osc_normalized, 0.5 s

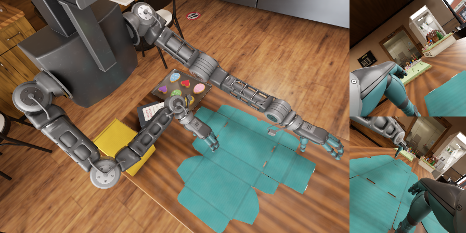R 451 98 32, 15 0 -99, 99 0 15, 96, tips 15 -12 123, 21 106 124, 4 106 125, -13 107 122. L 841 289 56, 56 0 -83, -83 0 -56, 96, tips 15 12 123, 21 -106 124, 4 -106 125, -13 -107 122. Base. Camera 698 -240 839, -45 36 -82, 77 63 -14

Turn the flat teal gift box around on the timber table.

[0.073, 0.011, -0.069, 0.000, 0.000, 0.000, -1.00, 0.000, 0.000, 0.000, 0.000, 0.000, 0.000, 0.000, 0.000, 0.000, 0.000, 0.000, 0.000, -0.054, -0.005, -0.065, 0.000, 0.000, 0.000, -1.00, 0.000, 0.000, 0.000, 0.000, 0.000, 0.000, 0.000, 0.000, 0.000, 0.000, 0.000, 0.000, 0.000, 0.000, 0.000]
